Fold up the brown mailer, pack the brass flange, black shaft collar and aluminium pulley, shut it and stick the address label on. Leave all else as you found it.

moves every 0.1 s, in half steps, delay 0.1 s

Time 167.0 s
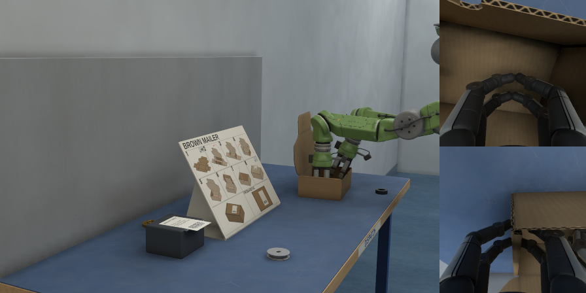C510 R616620770467593513462499408004t518494643i518514643m482513643r482494643e713565766 L595624737501600500476500403000t519510642i518496640m482493641r482506641e658558695

Rt500506498i500490497 L492454512508512497500r500514505
hold
Rm500487496 L496502500m500498500
hold
Rr500513495
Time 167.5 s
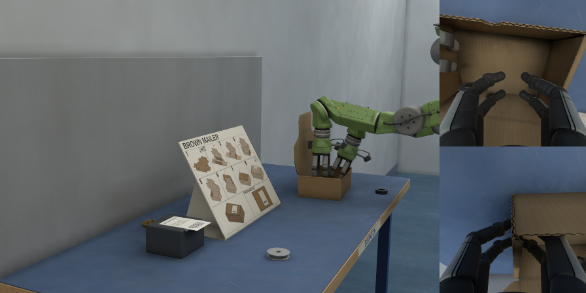C510 R616621770467593513462499408004t518494643i518514643m482514643r482494643e713565766 L594613739501600505469505405026t518521647i518479647m482479647r482521647e658554694

R500500500500500500500
hold
Rr500514494
hold
hold
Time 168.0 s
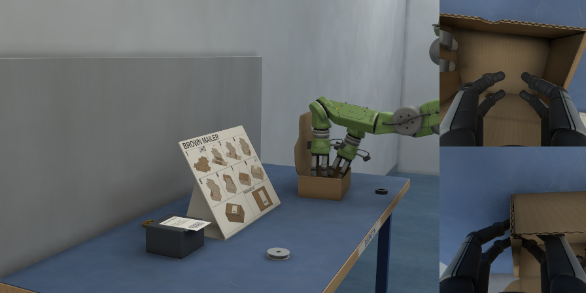C510 R615621770466593513462499408005t518493644i518514643m482514644r482494644e714565766 L594613739502600505469505405027t518521647i518479647m482479647r482521647e658554694

R503518499499500497500 L505516494495492502500
R504530500500500496500 L504526491492488503500
R506534501501500494500 L498490504503504499500
R506536501 L491442524516520494500
R506536501 L491426544528520491500
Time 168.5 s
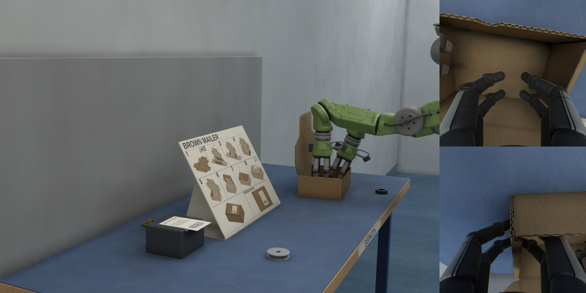C510 R615621770467593513461499408004t518494644i518514643m482514644r482494643e713565766 L595614739501600503471503404027t518521647i518479647m482479647r482521647e658554695

R506538501 L498436558539512487500
L509448572549506480500
L520462586555502477500
L531482602557500476500
L538498610555500477500
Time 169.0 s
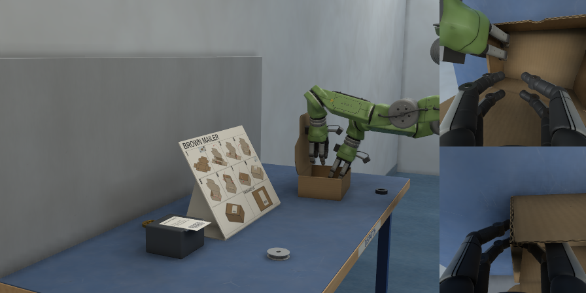C510 R615622770467593513461500408004t518493644i518514643m482514644r482494643e713565766 L597597757516591539465542417027t518521647i518479647m482479647r482521647e653549694

L537508598547500480500
L530516575535500485500
L516528542521498492500
L504536515
L499542502
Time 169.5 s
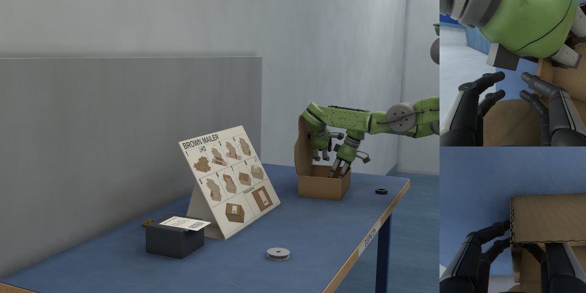C510 R615623770467593513461499408004t518494644i518514643m482514644r482494643e713565766 L605599780528568568474574438027t518521647i518479647m482479647r482521647e652553697

L498542499
L500540500
L502540501r500509503
L502536501t500507502r500514504
Lt500511503r500519505
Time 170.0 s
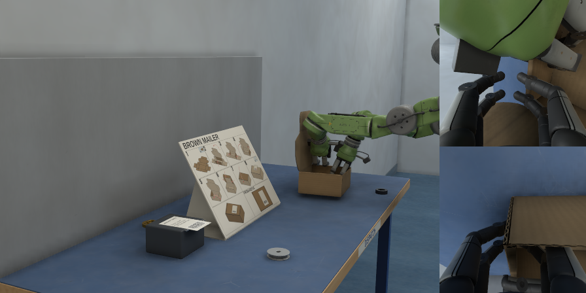C510 R616623771467593514461500408004t518493644i518514643m482513643r482493644e712565766 L605605780527567569474574439018t519513644i518479647m482479647r482508643e652555697

Lt500514504r500522506
Lt500516504r500525506
Lt500517505r500528507
Lt499519505r500530507
R495504502500500500500 L504534500t499519505r500531506
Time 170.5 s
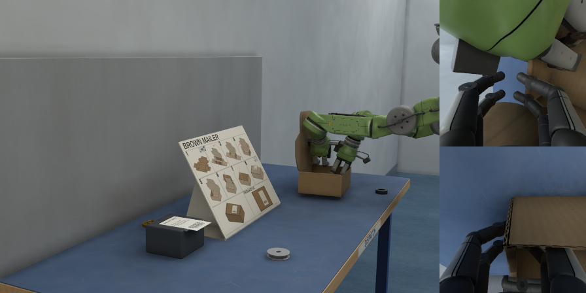C510 R616623770467593514461500408004t518493644i518514643m482513644r482493644e712565766 L605605780526567569473574438019t519514644i518479647m482479647r482510643e652555697

Lt499520505r500533506
R495506502 Lt499520505r500534505
Lt499521505r500535505
R495504502 Lt499521504r500535503
Lr500535503
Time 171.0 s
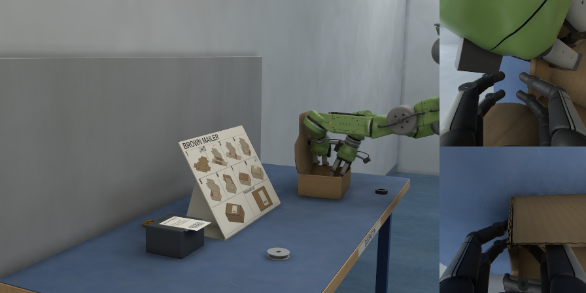C510 R616622770467593514461500408005t518493644i518514643m482514644r482494644e712565766 L605604780526567569473574438024t518518646i518479647m482479647r482515646e652554697

Lt499520504r500535503
Lt499520504r500535503
Lr500536502
Lt500520503
Lr500536502
Lr500536502
Lr500536502
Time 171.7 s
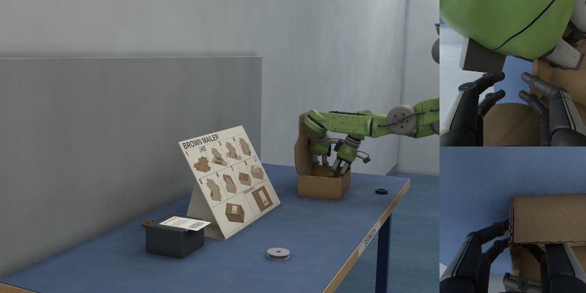C510 R616622770467593514461500408005t518493644i518514643m482514644r482494644e712565766 L605603780526567569473574438027t518521647i518479647m482479647r482519646e652554697

Rt500503498i500494498m500492497r500507497 L503536497r500537502
Rt500501500i500499500m500499500r500501500 L503516497
Rt500499500i500501500m500501500r500499500 L503494497
Rt500498500i500501500m500501500r500498500 L502472495t500512502
R499506502t500497500i500502500m500501500r500497500 L500462487496502498500t500505501r500524499
R505510498501500498500t500497500i500502500m500501500r500497500 L496464476493502501500t500491499r500512499
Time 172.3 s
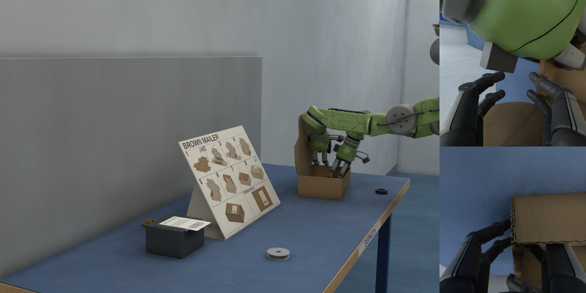C510 R615623771467593513461499408008t518492644i518516644m482517645r482493644e712565766 L605599781527567569474574438043t518538649i518479647m482479647r482539649e653553696

R511510496500500496500t500489501i500511501m500509500r500487501 L492474459484500506500t500485498r500494500
R512506497t500486502i500517503m500511501r500485502 L485486441475500511500t500485497r500475499
R507500499t500487502i500521504m500509501r500486502 L480492427468500512500r500472498
R503498497i500522504m500503501r500491501 L478494422466500513500t500496499r500478498
R501498498t500496501i500520504m500499501r500495501 L481498426466500513500
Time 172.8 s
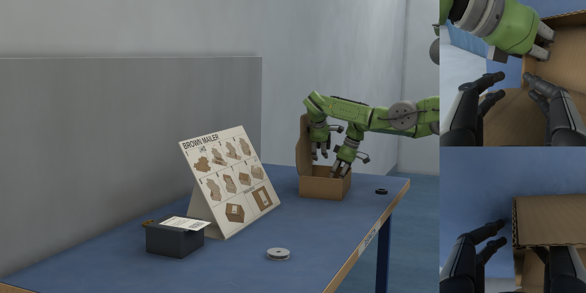C510 R616623771469594513461500408029t518478646i518523644m482526646r482479646e713565766 L601593767522580556469560426028t518523647i518479647m482479647r482533648e653550694

Ri500516503 L487500432467500514500
Rm500499500 L492502435467500514500
R501502498i500508502 L499502436466502513500
Ri500506501 L502504433466502513500r500499500
Ri500503501 L504504429468500512500
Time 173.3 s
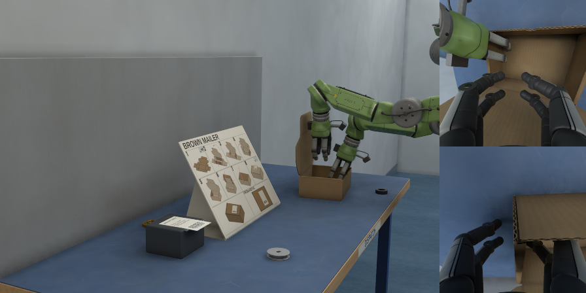C510 R616623771469594513461500408048t518474647i518538647m482525646r482475647e713565766 L597594748511595529463531412027t518522647i518479647m482479647r482522647e656548692

Ri500502501 L503504427472500509500
Ri500500501 L500504423476500509500
Ri500499501 L495502419481500507500
R501504498502500501500i500498501 L491500413487500505500
Ri500497500 L487496408489500504500
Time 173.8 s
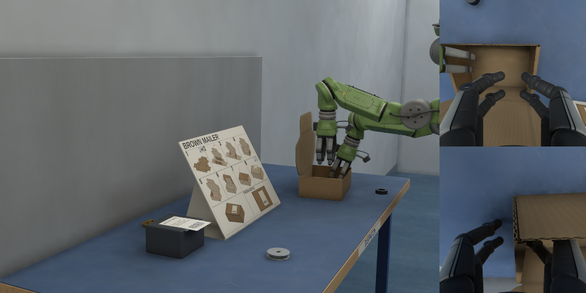C510 R616622770469594513461500408047t518474647i518537647m482526646r482475647e712565766 L597595727502600507462507408027t518522647i518479647m482479647r482521647e662549688

R502504501i500497500 L484494405490500502500
Ri500496500 L485494421493500501500
Ri500495500 L494498460
hold
Ri500494499
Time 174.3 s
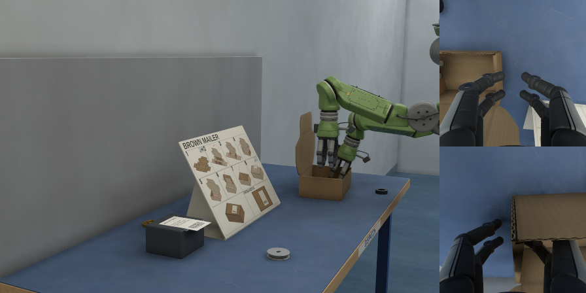C510 R616622770469594513461500408045t518474647i518536647m482526646r482475647e713565766 L593594706500600501462501408027t518522647i518479647m482479647r482521647e663550681

Ri500493499
Ri500493499
hold
Ri500495500 L503498499
hold
Ri500496500
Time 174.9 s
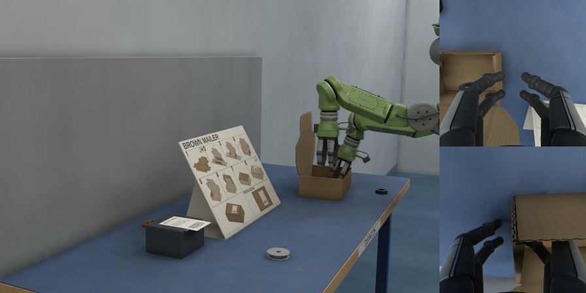C510 R616623770469594513461500408041t518474647i518531646m482526646r482475647e713565766 L593594707500600500461500408027t518522647i518479647m482479647r482521647e663550681

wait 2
R500480496499498497500t501494500i500503500m500506500r500494500
R497454492499498493500t501490500i500509500m500510500r500490500
R494432493498498490500
R498422495494500484500t500495500i500506500
R501416492488500473500i500501500
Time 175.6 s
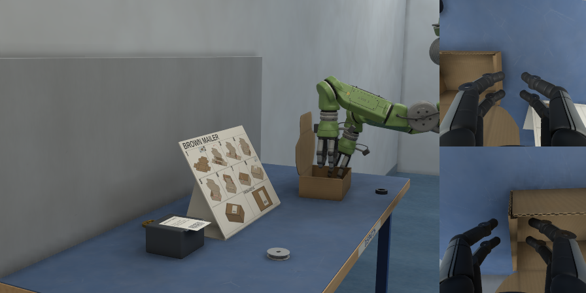C510 R615614769473596511463500407055t519466647i518537647m482533646r482467647e709562765 L593594707500600500461500408027t518522647i518479647m482479647r482521647e663550681

R510418487487500466500i500498500
R525442474489500471500i500497500
R542474460493498481500
R560492450495494487500e525494494
R570496444497492492500e539506496
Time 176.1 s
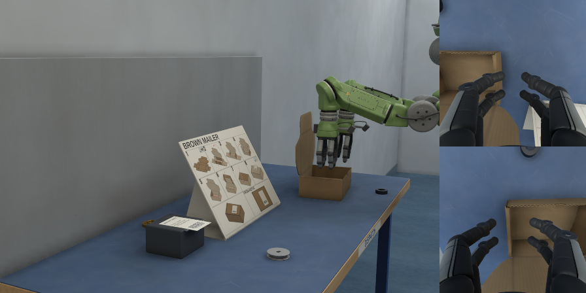C510 R621598763495600502463500407056t519465647i518536647m482535646r482465647e700551765 L593594707500600500461500408027t518522647i518479647m482479647r482521647e664550681

R581498438498490495500e552514497 Le497500501
R590500433498488495500e560508503 L503498499
R600502425498484495500e566508510 Le500496500
R601500423497484497500e562504517
R568500452497490497500
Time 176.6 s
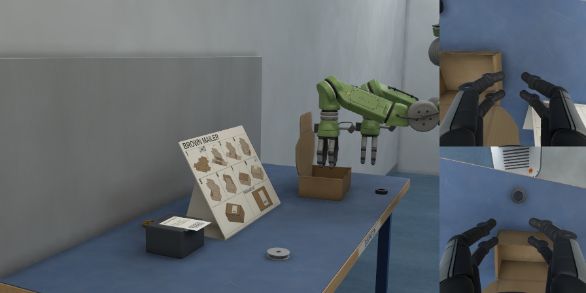C510 R643598745499600501473500404055t519465647i518536647m482535646r482465647e716553765 L593593707500600500461500408027t518522647i518479647m482479647r482521647e664549681

R525500483
hold
hold
hold
hold
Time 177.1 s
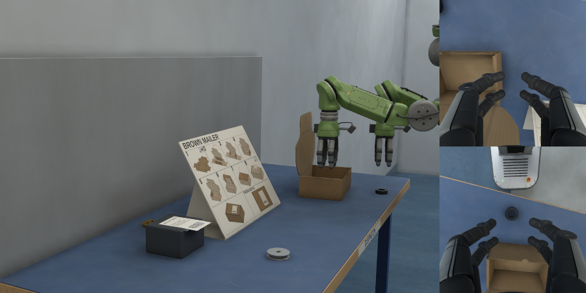C510 R651598739500600500478500403055t519465647i518536647m482535646r482465647e721553767 L593594707500600500461500408027t518522647i518479647m482479647r482521647e663549681

R506498501
R509498500
R507498499
hold
hold
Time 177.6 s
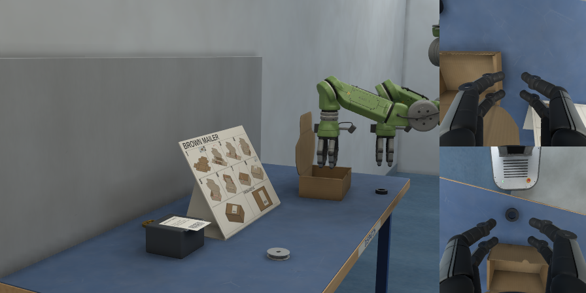C510 R652598739500600500478500403055t519465647i518536647m482535646r482465647e722553767 L593593707500600500461500408027t518522647i518479647m482479647r482521647e664549681

R504546500t500501500i500499500m500499500r500501500
R508590501t500503500i500496500m500497500r500504500
R508594501t500508499i500488498m500489499r500512498
R506576501t500503500i500496500m500497500r500504500
R504562502t500499500i500501500m500501500r500498500
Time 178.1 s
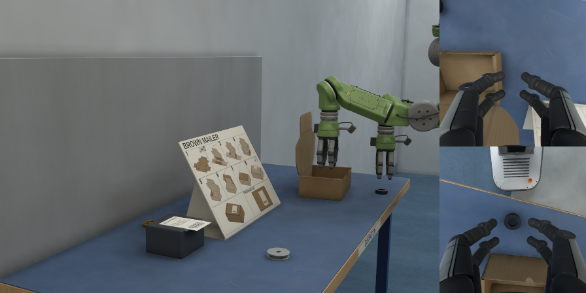C510 R653612739501600500478500403048t519468647i518532646m482532646r482468646e723560768 L593593707500600500461500408027t518522647i518479647m482479647r482521647e664549681

R502550501
R501536498
R503526499
R503514499
hold
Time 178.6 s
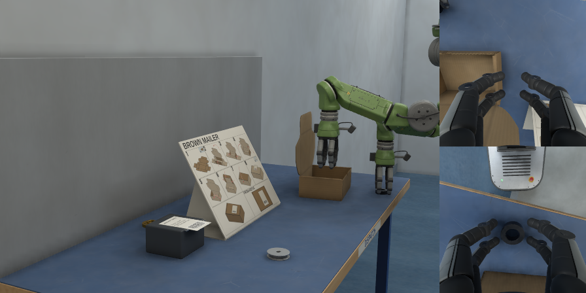C510 R653625739501600500478500403050t519467646i518533646m482533646r482467646e724564769 L593593707500600500461500408027t518522647i518479647m482479647r482521647e664549681

hold
R502500501t500503500i500498500m500498500r500502500
Rt500508500i500492500m500492500r500508500
Rt500512500i500488500m500489500r500512500
Rt500512500i500488500m500489500r500512500
Rt500511500i500488500m500489500r500511500
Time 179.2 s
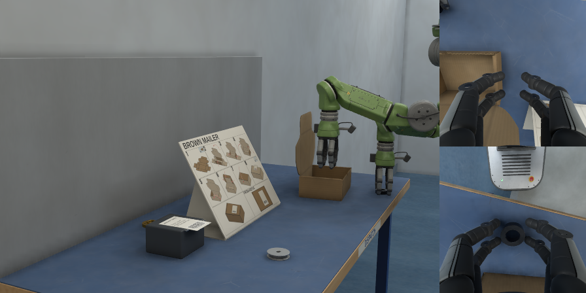C510 R653625739500600500478500403037t519474647i518527646m482527646r482472646e725564769 L593594707500600500461500408027t518522647i518479647m482479647r482521647e664549681

Rt500505500i500495500m500502500r500499500
Rt500504500i500495500m500503500
Rt500504498i500494498m500492498r500508498
Rt500513495i500482493m500478493r500522493
Rt500518491i500474487m500469488r500531488
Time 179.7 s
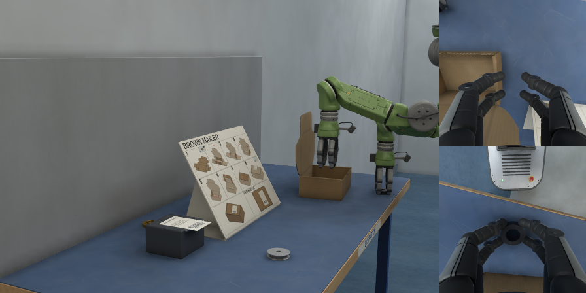C510 R653625739500600500478500403018t519483647i518517647m482525646r482475646e725564769 L593593707500600500461500408027t518522647i518479647m482479647r482521647e664549681

Rt500513494i500481491m500475491r500525491
hold
Ri500485493
hold
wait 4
R503496499
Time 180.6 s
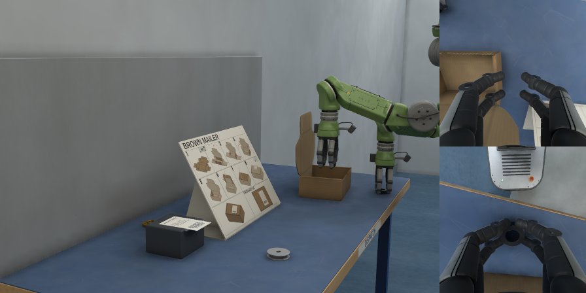C510 R653625739500600500478500403006t520490644i518512644m482522646r482477646e725564769 L593593707500600500461500408027t518522647i518479647m482479647r482521647e664549681

R503478499
R500452500
R500424500
R500408500t499509496i500483492m500475490r500526490
R498420499t499511495i500480490m500472488r500529488
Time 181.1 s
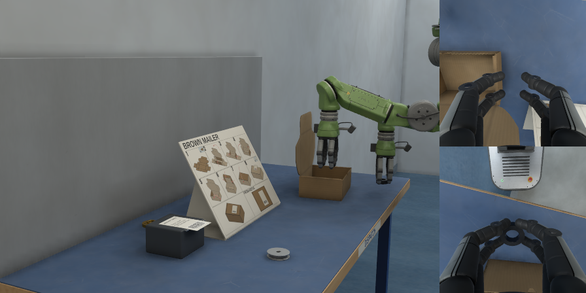C510 R653613739500600499478499403006t520490644i518512644m482522646r482477646e724561769 L593593707500600500461500408027t518522647i518479647m482479647r482521647e664549681

R494442499t499514493i500477488m500469486r500532486
R480462500501502498500i500476487m500468485r500534485
R462476500501504498500
R442484502500506500500
R424488503502508501500
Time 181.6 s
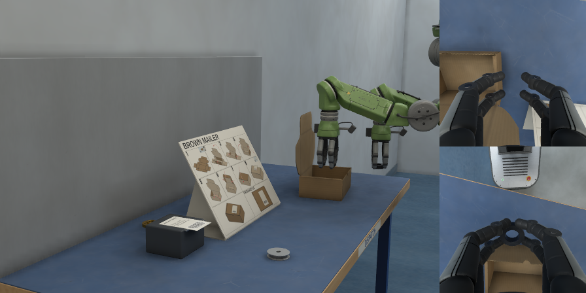C510 R647601740501600500476500403005t520490644i518511644m482521646r482477646e719555766 L593593707500600500461500408027t518522647i518479647m482479647r482521647e664549681

R406490503502510501500
R391492503499512502500
R376494503499514502500e388494475 Le500498500
R375494505501514503500
R420494503500510504500
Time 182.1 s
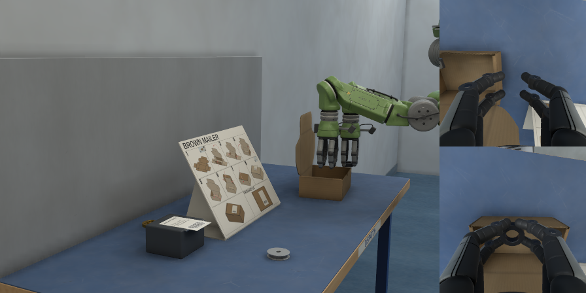C510 R618600741502600500465501406005t520490644i518511644m482521646r482477646e693552759 L593594707500600500462500408027t518522647i518479647m482479647r482521647e664549681

hold
hold
R506496501
R499502502
R474528510
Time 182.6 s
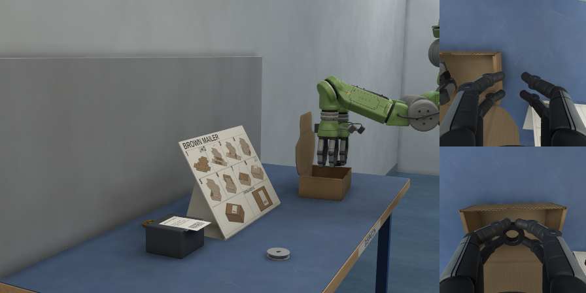C510 R611599741500600500462500407005t520490644i518511644m482521646r482477646e685551758 L594593707500600500461500408027t518522647i518479647m482479647r482521647e664549681

R450554519500502500500
R445562523e457506502
R453556520
R467550516
R480544511
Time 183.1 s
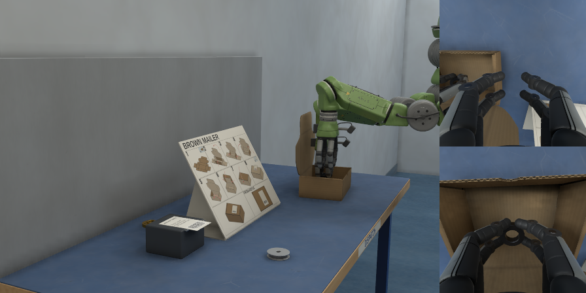C510 R598613746502600500462501408005t520490644i518511644m482521646r482477646e675552758 L593594707500600500462500408027t518522647i518479647m482479647r482521647e664549681

R490538507500502504500
R498536504
R502532501
R502526501
hold
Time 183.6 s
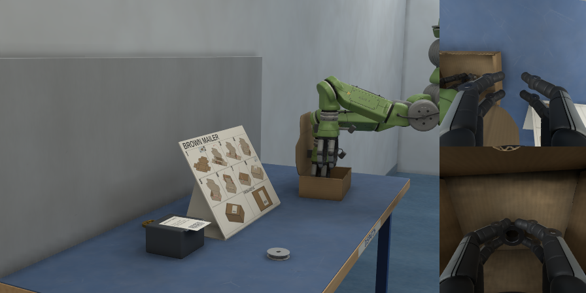C510 R596624747500600500461500408005t520490644i518511644m482521646r482477646e672556759 L593593707500600500461500408027t518522647i518479647m482479647r482521647e664549681

R503502499
hold
hold
R502498501
hold
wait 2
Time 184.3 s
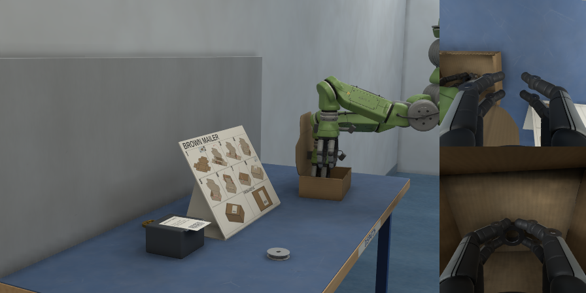C510 R596624747500600500461500408005t520490644i518511644m482521646r482477646e673556759 L593594707500600500461500408027t518522647i518479647m482479647r482521647e664549681

Rt499512494i500479489m500470487r500532487 Lt500504500i500496500m500496500r500504500
Rt499501498i500492495m500483493r500519493 Lt500510500i500490500m500490500r500510500
Rt499486502i500510501m500501499r500501499 Lt500515500i500485500m500485500r500515500
Rt499479502i500520502m500510500r500492500 Lt500512500i500487500m500487500r500513500
Rt499478503i500522503m500511501r500491500
Ri500519502m500511501r500490501 Lt500503500m500496500
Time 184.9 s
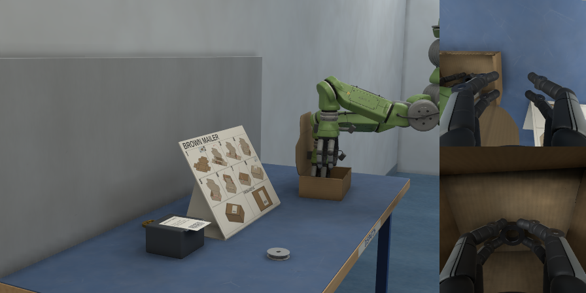C510 R596624747500600500461500408023t519479645i518518645m482524646r482475646e673556759 L593594707500600500461500408052t518535647i518466647m482467647r482533647e664549681

Rt499496501i500507501m500504501r500494501
Ri500501500m500501500r500499500
Rt500502500i500498500m500499500 Lr500501500
hold
Ri500498500m500499500r500501500
Ri500498500
Ri500498500m500499500
Rm500498500
R502490501 L507488485502496505500
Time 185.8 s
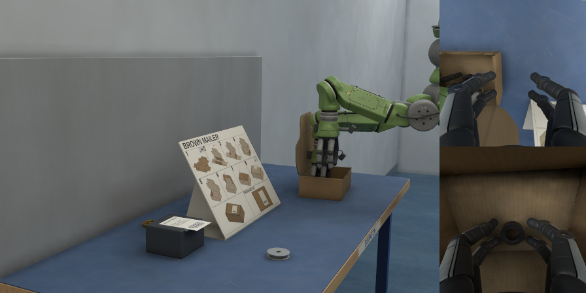C510 R596624747500600500461500408048t519468647i518532647m482532647r482468647e673556759 L593594707500600500461500408059t518538647i518463647m482463647r482537647e664549681

R503468499501500498500 L515462448505488518500
R509442495m500500499 L524438419507480527500
R526424486i500501500m500501500 L530430406510478531500
R545416479 L526440419508482526500
R564420476 L513468457503490512500
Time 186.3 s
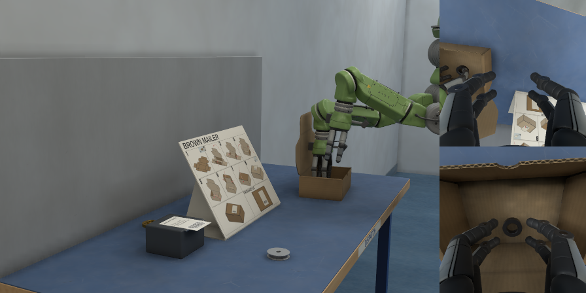C510 R598613746500600500461500408047t519468647i518531647m482531646r482468647e675553759 L596582692482598505473500404059t518538647i518463647m482463647r482537647e678551674

R574436479 L502492490
R577462489499496497500
R582480504499492497500
R591488522499488497500
R600492537501484498500e586520524 Le500498500
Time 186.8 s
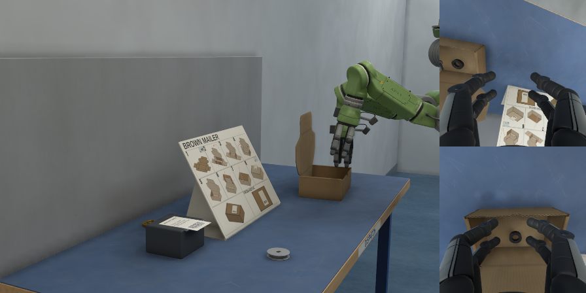C510 R617599742499600500463500407048t519468647i518532647m482532647r482468647e692550760 L597579686476597506478500403059t518538647i518463647m482463647r482537647e681551672

R607496551501480498500e594524525 Le500496500
R594496549500480496500e585512521
R553498529500488496500
hold
hold
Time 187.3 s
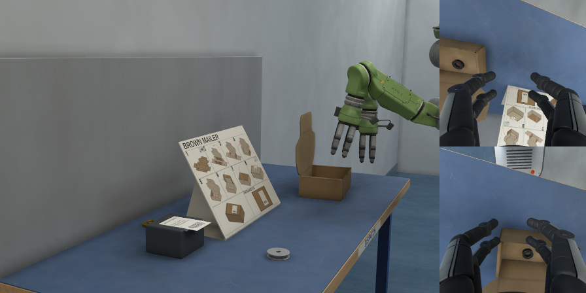C510 R640597752499600499478499402048t519468647i518532647m482532647r482468647e714554765 L598578686476597505478500403059t518538647i518463647m482463647r482537647e681551672

hold
hold
hold
hold
L504498500
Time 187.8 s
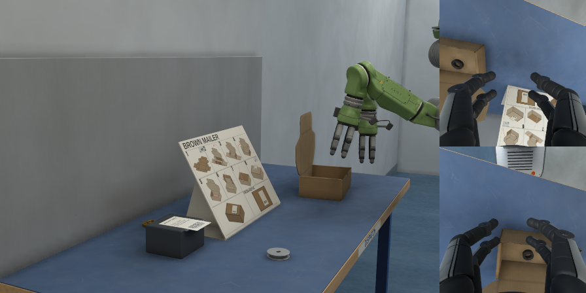C510 R640597752500600500478500402048t519468647i518532647m482532647r482468647e713554765 L598579686476597505478500403059t518538647i518463647m482463647r482537647e681551672

hold
hold
hold
hold
B500502500
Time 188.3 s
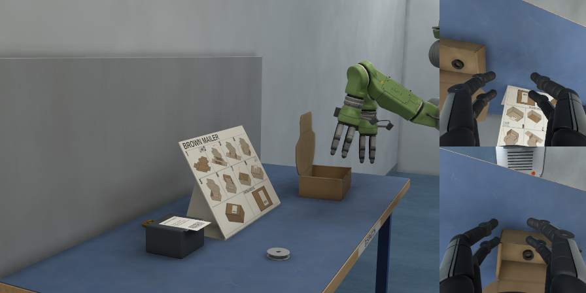C510 R640598752501600500478500402048t519468647i518532647m482532647r482468647e713554765 L598579686476597505478500403059t518538647i518463647m482463647r482537647e681551672

B501505499
B502509498
B503514497
B504519497
B504523496
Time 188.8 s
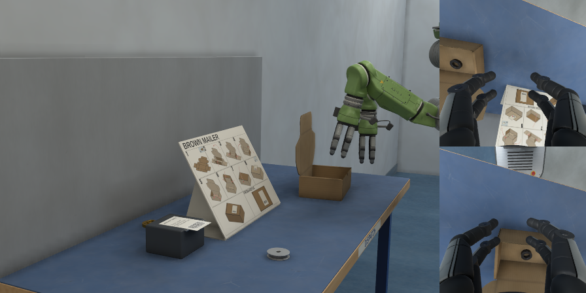C510 R639598750500600499478500403048t519468647i518532647m482532647r482468647e712554762 L596578684476597505477500403059t518538647i518463647m482463647r482537647e680551669

B505527495
B506531494
B507535494
B507538493
B508542492
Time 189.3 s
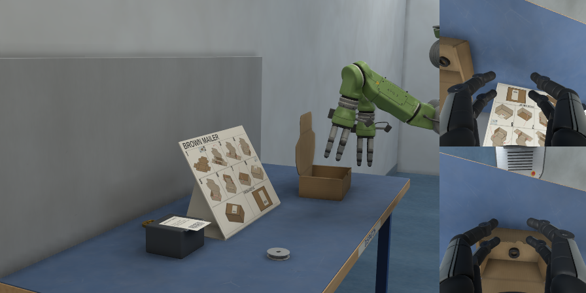C510 R633597737500600500476500403048t519468647i518532647m482532647r482468647e707554747 L589578672476597506475500403059t518538647i518463647m482463647r482537647e672551655

B509545492
B510548492
B510551491
B511554490
B511557489
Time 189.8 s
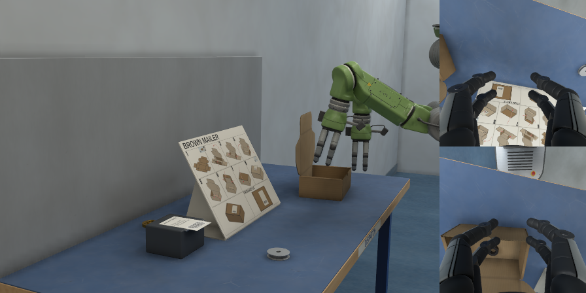C510 R623598716500600500473500404048t519468647i518532647m482532647r482468647e697554725 L577578652477597507472500404059t518538647i518463647m482463647r482537647e660551633

B512560489
B512561489
B513563489
B513564489
B513566488
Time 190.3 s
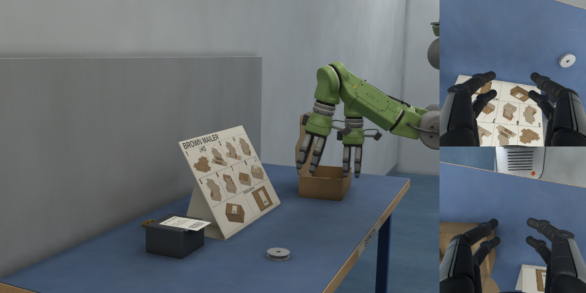C510 R609597690500600500469500405048t519468647i518532647m482532647r482468647e683554695 L561578628477597508468500405059t518538647i518463647m482463647r482537647e642551606

B513566488
B514567488
B514567488
B513568487
B513567487
